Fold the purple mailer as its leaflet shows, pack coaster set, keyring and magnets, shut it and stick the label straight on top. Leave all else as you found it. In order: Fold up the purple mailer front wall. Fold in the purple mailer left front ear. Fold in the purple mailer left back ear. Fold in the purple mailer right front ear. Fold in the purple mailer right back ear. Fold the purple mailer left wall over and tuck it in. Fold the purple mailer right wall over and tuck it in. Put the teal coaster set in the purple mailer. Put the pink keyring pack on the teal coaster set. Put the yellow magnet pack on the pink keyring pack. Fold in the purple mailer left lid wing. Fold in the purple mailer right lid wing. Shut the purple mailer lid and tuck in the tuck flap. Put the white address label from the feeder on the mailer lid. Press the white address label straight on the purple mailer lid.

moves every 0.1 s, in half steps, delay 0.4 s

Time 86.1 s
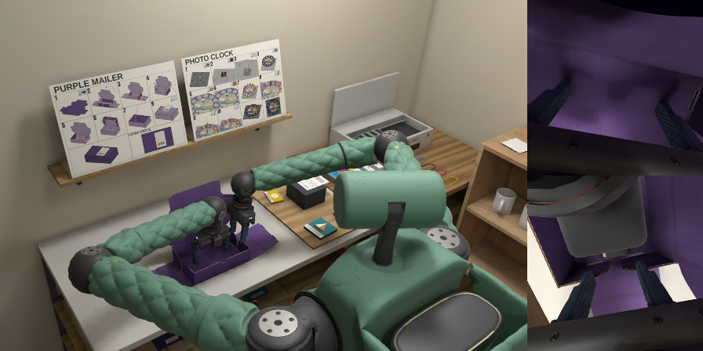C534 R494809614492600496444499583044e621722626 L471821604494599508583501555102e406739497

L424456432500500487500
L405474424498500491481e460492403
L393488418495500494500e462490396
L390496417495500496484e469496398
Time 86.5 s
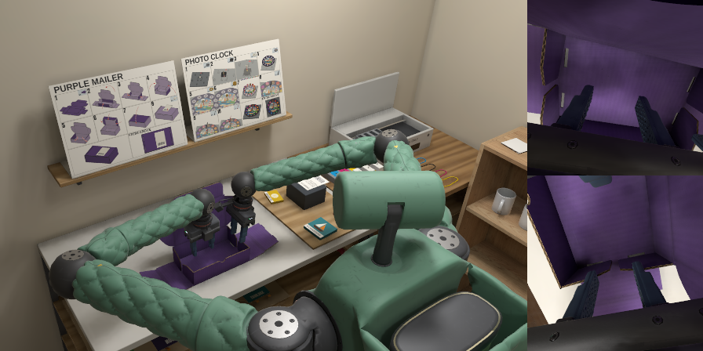C534 R495809614492600496444499583045e621721626 L462807594503599510583492556035e396733481

L393510420496500498500e476506405
L395524424496500498500e482512413
L411550434e491524434
R503520498499500498500 L428574447e496530451
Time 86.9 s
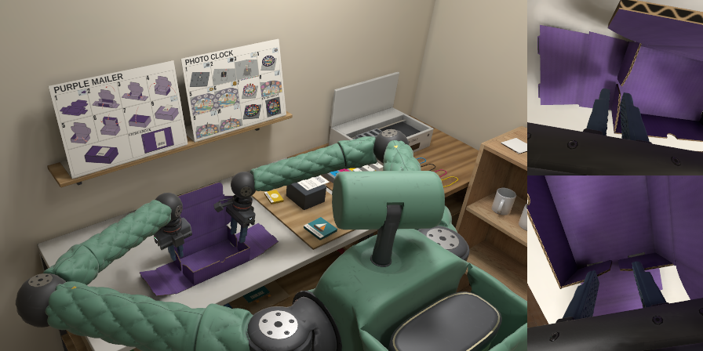C534 R494809614492600496444499583045e621721626 L440804577508599508582489556000e387730457

L462576473504500495500e500534473
L495560496509500488500
L514532509514500479500
L522504513520500470500
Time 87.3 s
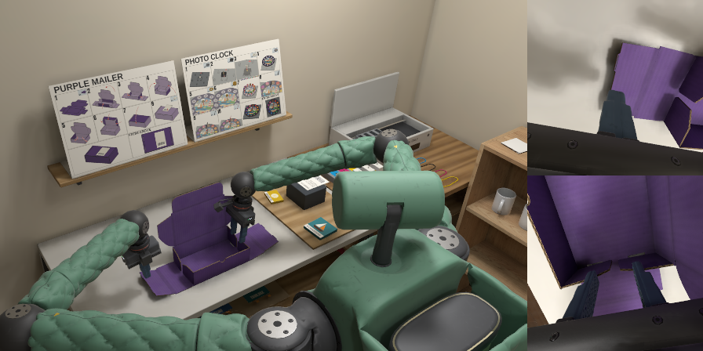C534 R494809614492600496444499583045e621721626 L420814563509599506582489556000e384734439

L529494516530500457500
L533484520538500447500
R502520496 L532468523538500447500e508550464
L536452525534498455500e508538477
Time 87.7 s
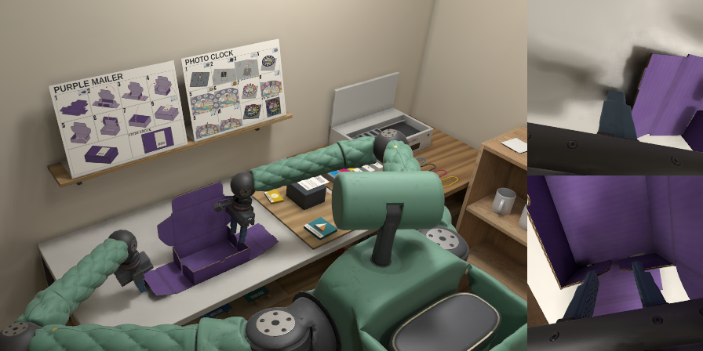C534 R494809614492600496444499583045e621721626 L420823563524596516579471554000e384741433

L532450523526494471500
L529456518517492490526
L530466517510492503500
L530474517504490509540
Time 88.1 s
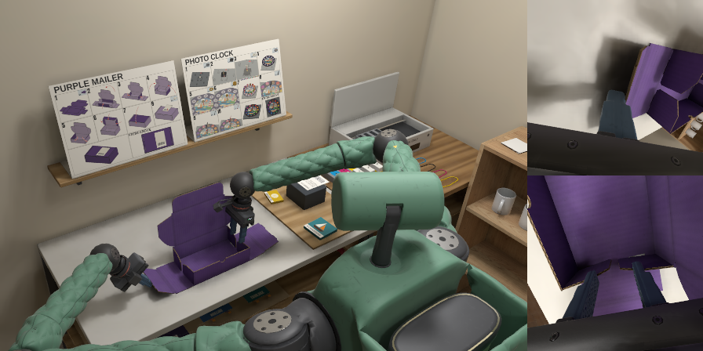C534 R494809614492600496444499583045e621721626 L427817568556573538560432541000e385749424

L528480517504492509540
L524484515505494506528
L515492506
hold
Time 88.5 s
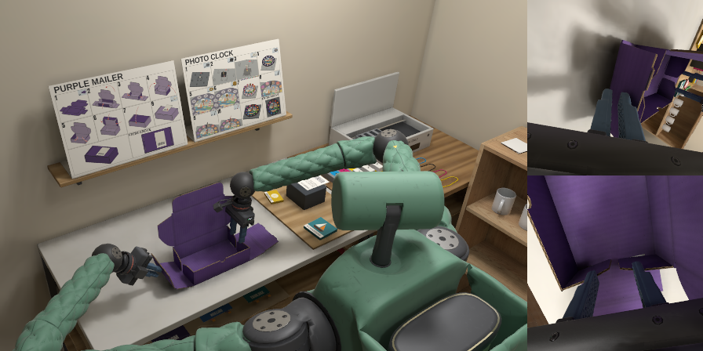C534 R494809614492600496444499583045e621721626 L433809572554569548557428539032e385749422

L504500499500500500500
hold
L503498500500500500500
hold
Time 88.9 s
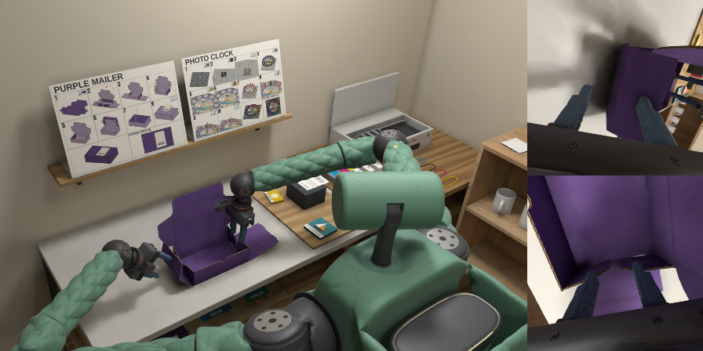C534 R494809614492600496444499583045e621721626 L435807574551569551557428539060e385748423

L508498507503498500500
L518500527508492501500
L530500543512486503497
L539498546515482506500e500500537
L541496542513482510495
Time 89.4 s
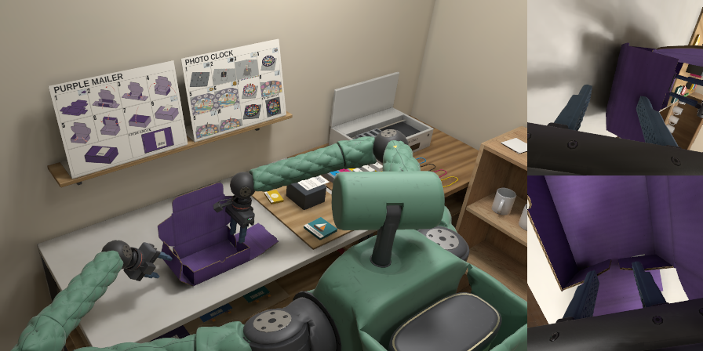C534 R494809614492600496444499583045e621721626 L435807574551568552557428539060e385748423

L536496535508482517500
L533500530502484526500
L528504527496486538500
L522508523490486547500
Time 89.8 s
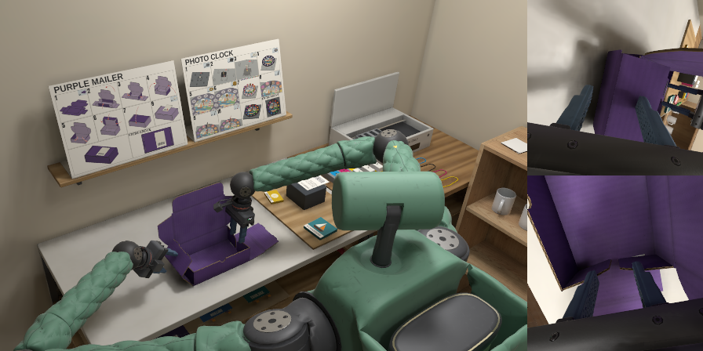C534 R494809614492600496444499583045e621721626 L442807582543564563555426538054e385748429

L516512521484486559500
L509518518482486569496e518494611
L504520515481490572500
L500520510482494566492
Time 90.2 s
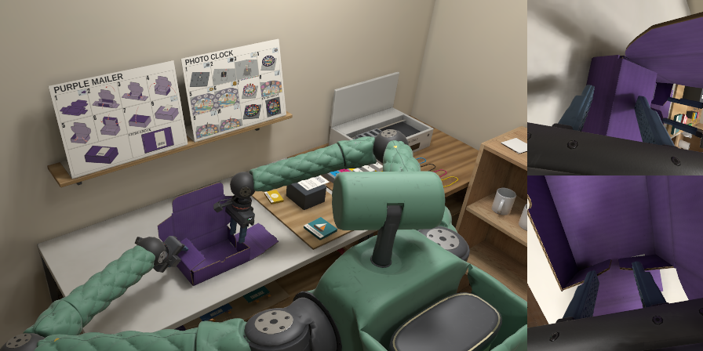C534 R494809614492600496444499583045e620721626 L448808588521571567566439544054e386747440

L500526503485496546500
L499534498490498527496e517506550
L494534495493500510500
L492528493497500502490
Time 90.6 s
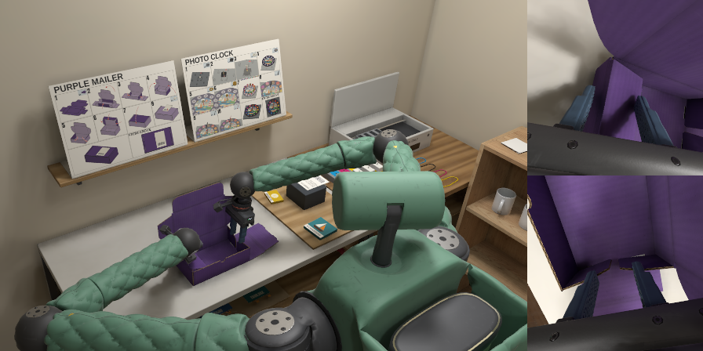C534 R494809614492600495444499583045e620721626 L450812592478578558581482555047e390746461

L487514490498500501500
L485506486500500500490
L483502488500500500467
L486500491
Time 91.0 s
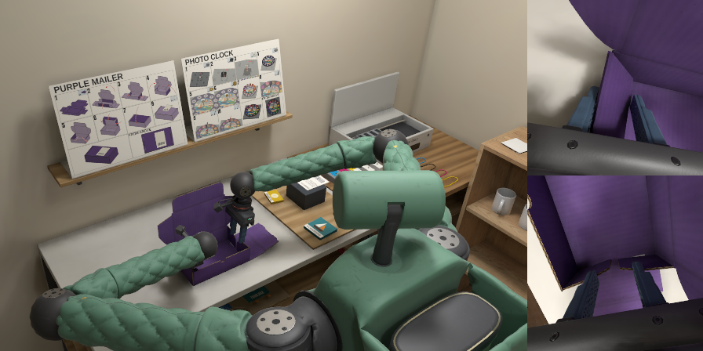C534 R494809614492600495444499583045e620721626 L448818592464576553582500557035e392747466

L496496498
L500494500
hold
L500494500
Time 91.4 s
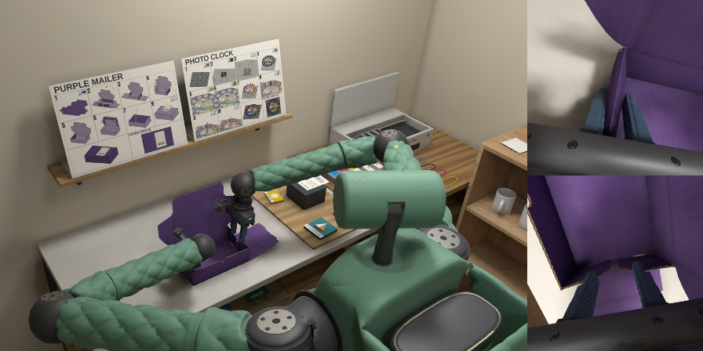C534 R494809614492600496444499583045e621721626 L446819590464577553583500556012e391747464

hold
hold
hold
L500508500502500499505
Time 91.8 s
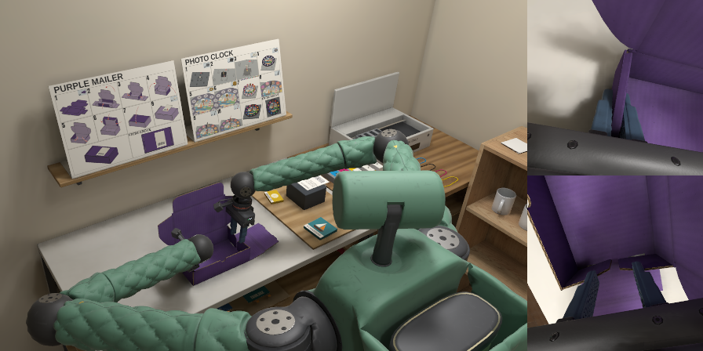C534 R494809614492600496444499583045e620721626 L446819590464577553583500556009e391747464

L500518500
L502524499
L502532499
L502534499497500500505e506514511
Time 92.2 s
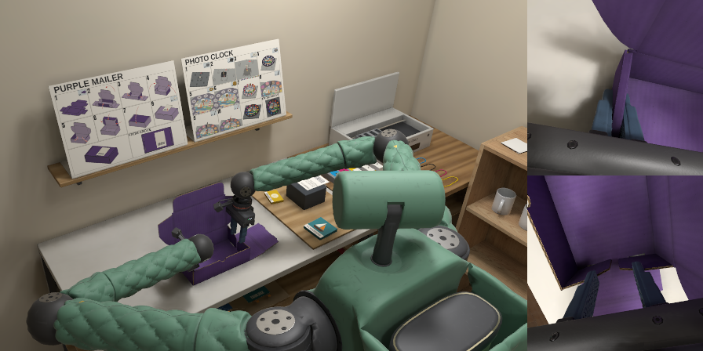C534 R494809614492600496444499583045e620721626 L446819590464577553583500556008e391747463

L502534499499500498510e504512509
L500530500502500499504
hold
R503520498
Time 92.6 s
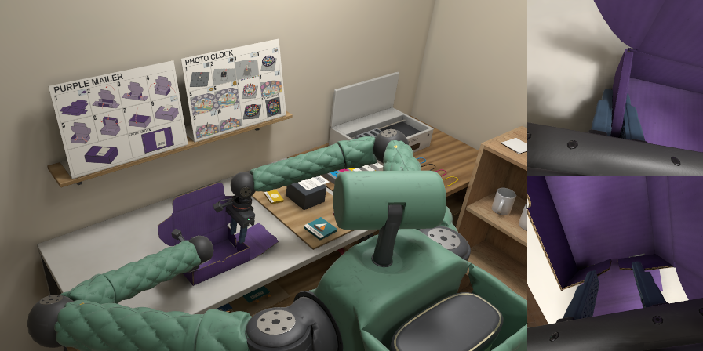C534 R494809614492600496444499583045e620721626 L446820590464577553583500556009e392747464

hold
hold
hold
hold
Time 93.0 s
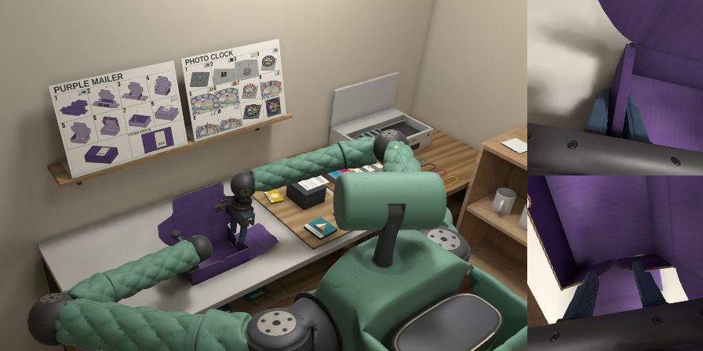C534 R494809614492600496444499583045e620721626 L446821590466579551583499556013e391747464

L497518502506500508487
R503516498 L500514503
R506494498 L500514503
R512474503499506498488 L501514504506500505500
R533470520499536498500 L500514503
R558474537500568497474e546486498
R571486544499580496500e555492496
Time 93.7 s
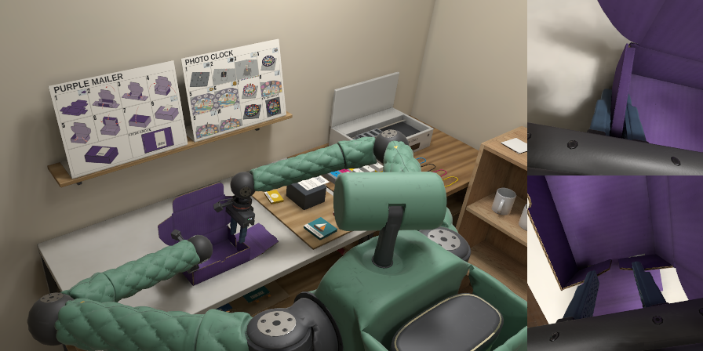C534 R494809614492600495444499583046e621721626 L446821590466579551583500556009e392747464

R570494547498582497490e554498495
R572504549495584496500e555508494
R572508549492586499491e561512492
R569520546489584498500e556518491
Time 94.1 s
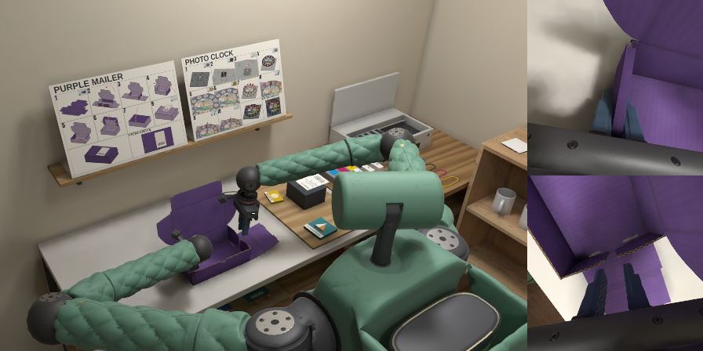C534 R503804620493600498475500597019e632718626 L446821590466579551583500555009e391746464

R564532542489582498500e544524492
R550546533490580497500e528526494
R533558520490574500500e515530496
R512562506489546506500
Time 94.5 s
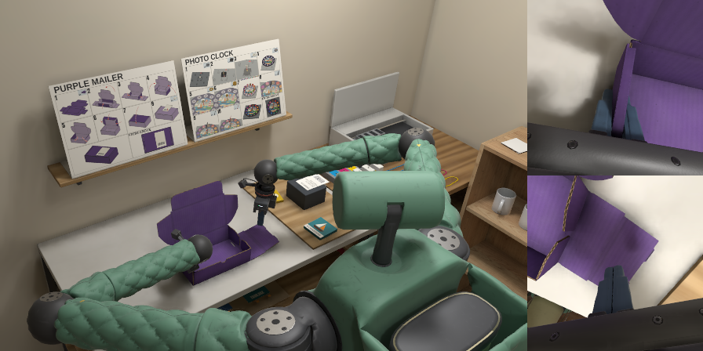C534 R518806630493600497538506592000e646719624 L446821590466579551583500555009e391746464

R496554495490516513500
R486530488486500521500
R481506484482498529500
R474492479472500543500
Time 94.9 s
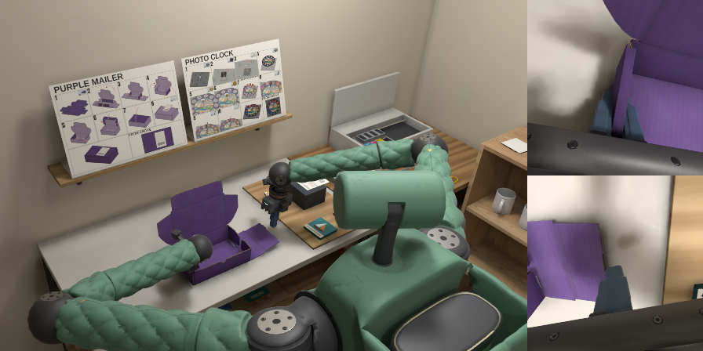C534 R528817637490599493581512557000e653725622 L446821590466579551583500555009e391747464

R470484477464500555500e543558480
R468468477462500556500
R462454473470500547500
R466452475482504533500
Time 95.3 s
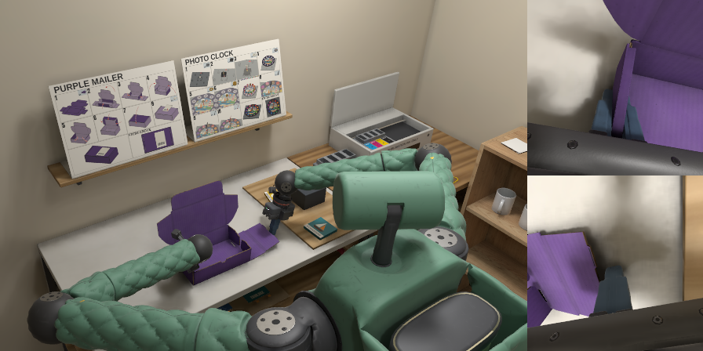C534 R525822634473594481578533553000e660734619 L446821590466579551583500555009e391747464

R472456479497508520526
R473464478507510510500
R473474478511510502540
R472486476510508500540e480486510
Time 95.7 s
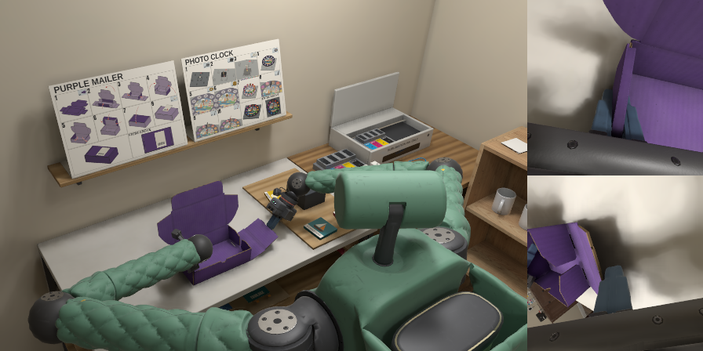C534 R518816630441571461559571539000e668743615 L446821590466579551583500555009e391746464

R472490479507506502526e477492510
R483494488
R495498494
hold
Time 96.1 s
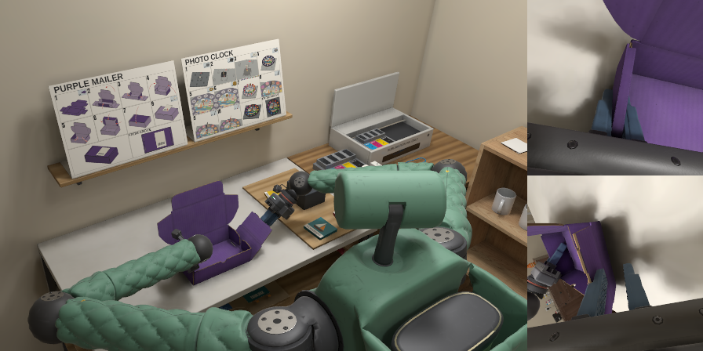C534 R513808627434569469557572538045e668740616 L447821590466579551584500555009e391746464

hold
R477496492505510506500
R453496488510518513497
R446496481511518512500
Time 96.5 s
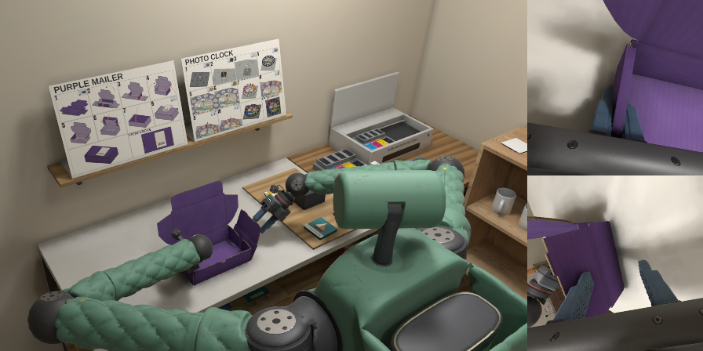C534 R510808625433568471557572539060e667739616 L446821590466579551583500555009e391746464

R448496477512518509494e456482518
R454496479515516504500e447458522
R461496482520514497500e448458521
R467498482526514488500e443484518 L500514500
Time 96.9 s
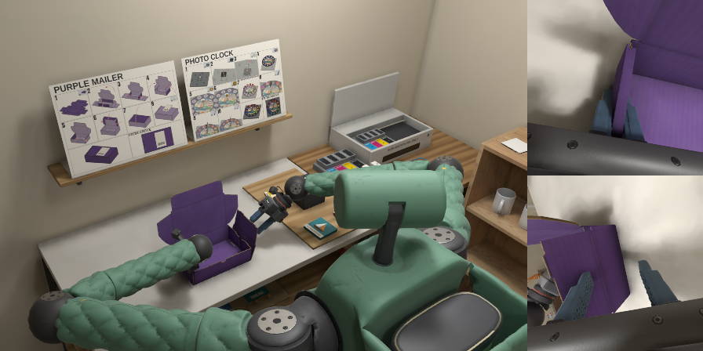C534 R504808623427565480556574537060e664739617 L446821590466579551583500556009e391746464

R472504486530512480500e445514514
R472508489535512476500
R475516494548512467500
R478520497558512457496e383500520
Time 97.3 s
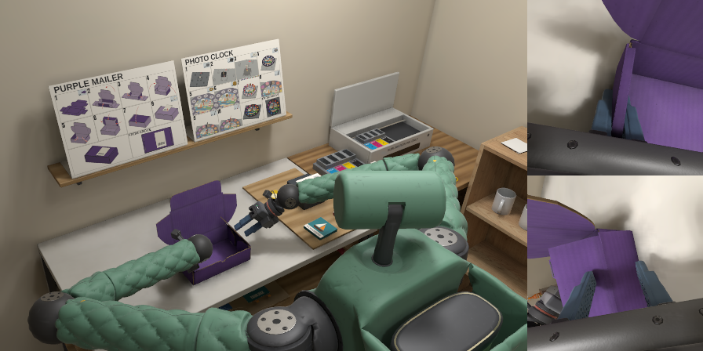C534 R495807620425566497560569540053e655731621 L446821590466579551583499556009e391747464

R486520501558510457500e375490516
R494524505554508459492e384488512
R502534506539504468500
R504538505520502480496
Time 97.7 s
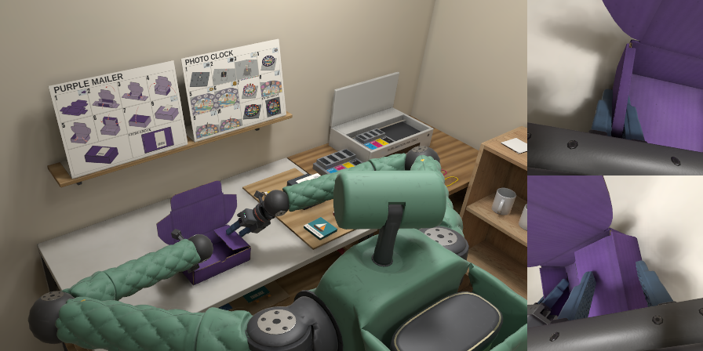C534 R490810618441577525575541551054e639733624 L446821590465579550583500556009e392746465

R509534506
R512524506502500496490
R517512510
R518504511499500498490
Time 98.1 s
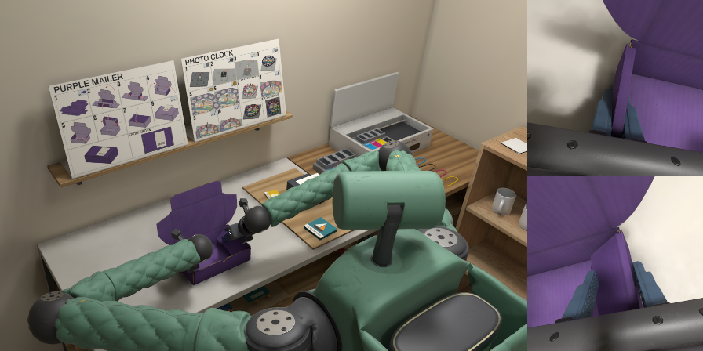C534 R488815619462576553583504555042e622732626 L446821590465579550583500556009e392747465

R513496508499502498468
R508492504e498494501
R502492499e494492502
R500492500500500500500
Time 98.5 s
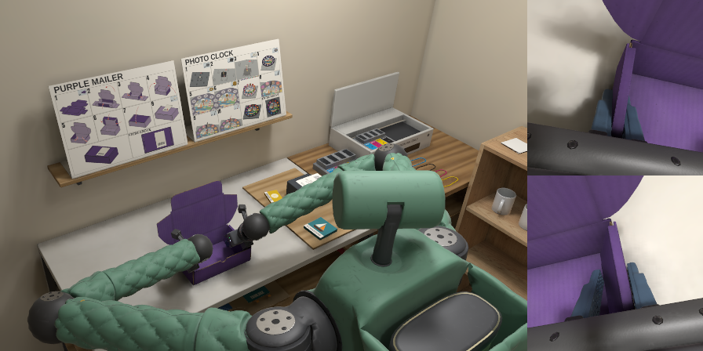C534 R490819621464576554583500555024e624734626 L446821590466579551583500556009e392746465

hold
R502494499
hold
hold
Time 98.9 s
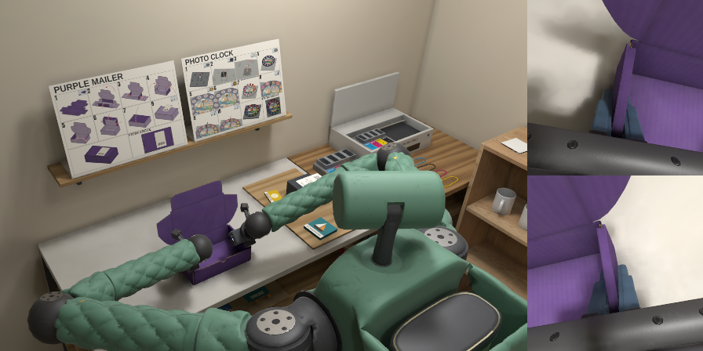C534 R492819621465577554583500555009e624732626 L446821590466579551583500556009e391747464

R500508500500500503505
R502518499
R502522499
R502528499
R502530499500502500505
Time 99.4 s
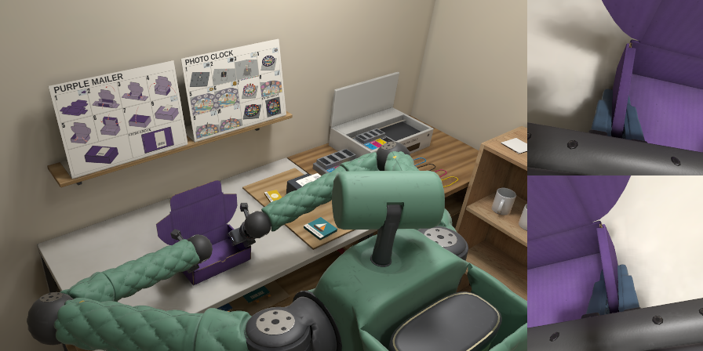C534 R492819621465577554583499555009e625733626 L446821590466579551583499556009e392747465

R502530499500502500510
R500528500504502502503
R501522502505502504495
hold
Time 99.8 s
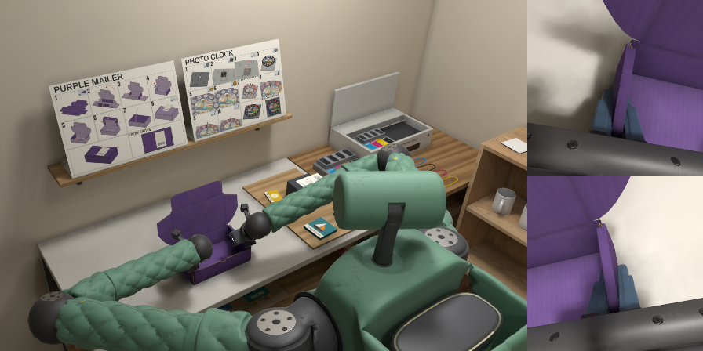C534 R492820621465577553583500556010e624734626 L446821590466579551583500556009e392747465

hold
hold
hold
hold
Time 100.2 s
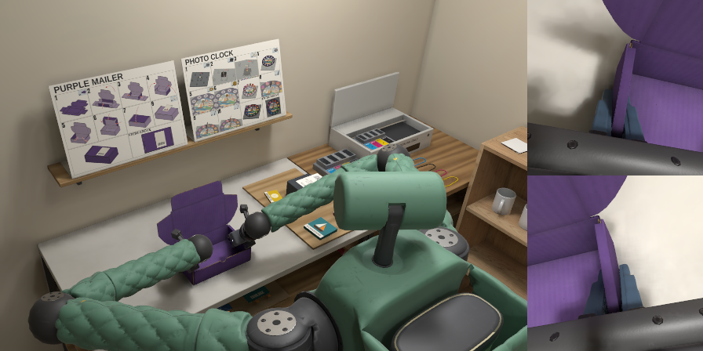C534 R492821621465579551583501555015e624734626 L446821590466579551583500556009e392747465

L500518500508500504510
L500522500508500504504
hold
hold
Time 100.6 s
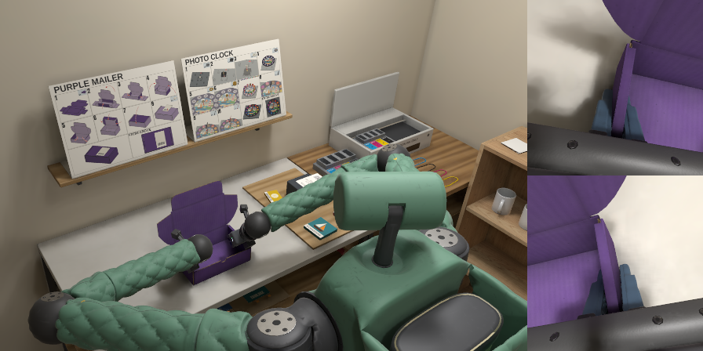C534 R492821621465579551583501555015e624734626 L446821590466579551583500556009e392747465

hold
hold
hold
hold
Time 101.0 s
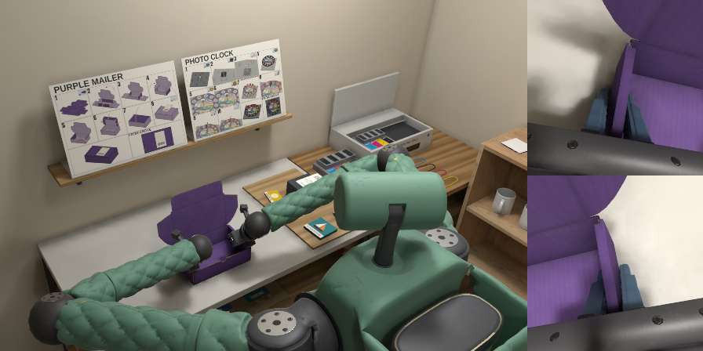C534 R492821621465579551583501555015e624734626 L446821590466579551583499556013e392747465

R500498503508502504521e493502500 L499498498508498507523
R503474498 L501474494
R516440475 L517438472508500507500e493482488
R540412450 L534410449506504505500e489466478
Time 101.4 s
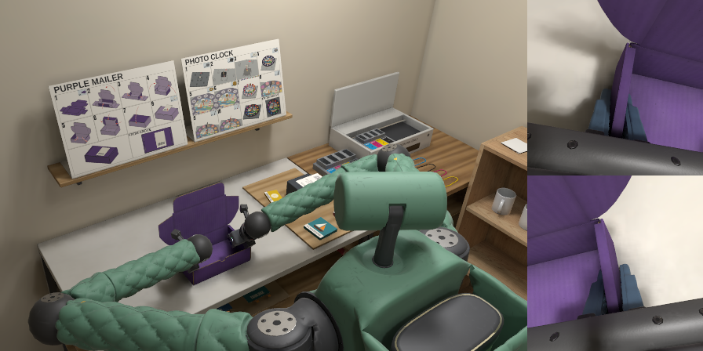C534 R492821621466579551583501555015e624734626 L447821590467579551583499556013e392747465

R566406458499498498500 L532402449508518501500e482456456
R584422485488498491516 L513416468510534500500e478456437
R602444513482498486500 L490436487510546497500
R621460532477496482520 L474450499512552496503
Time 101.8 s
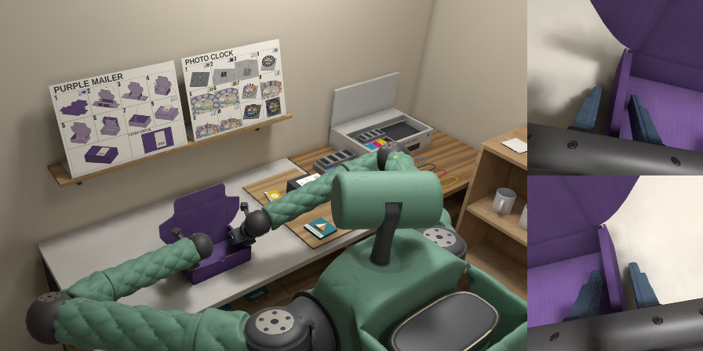C534 R494814618465578553584500555036e629728626 L448813587465578552583500556036e390742461

R631476545474496482500e632466466 L466460505514554495500
R632486549474496482519e620472463 L466468505514554495500e488462431
R624494549477498482500e601488462 L465474504512550496500
R618498547478498484520e587496462 L466476505512548496503
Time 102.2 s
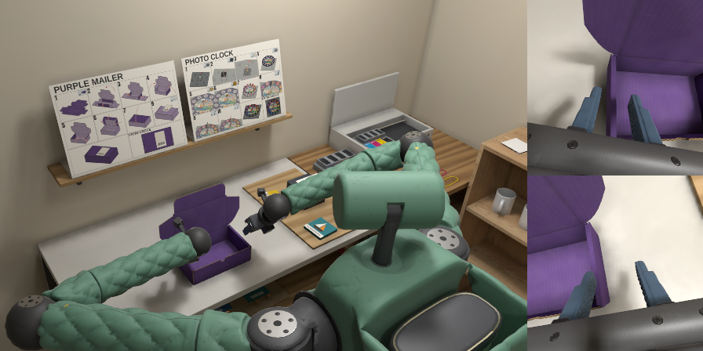C534 R514798616470584545583500556062e652719622 L450796581482573565595496531036e385733443

R601506542482498486500e569502468 L471482504510542497500
R582510536484498489500 L474482505508534497500
R569512528487498490500 L478486504508530497500
R566512528487498490500 L479488506509528498500e501520502
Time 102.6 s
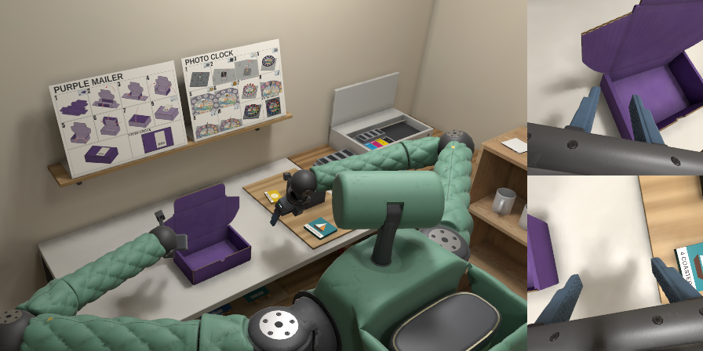C534 R541795626480594528581500558100e678714613 L442790582511567573599492492042e383724430

R564520529487498490500 L478488507509530498500e500560500
R562532529488500491500e514508492 L479486506508534497503e501578502
R558538527490500490500 L479484506508536497500e504572515
R540548520492498493500 L476484508510540497500
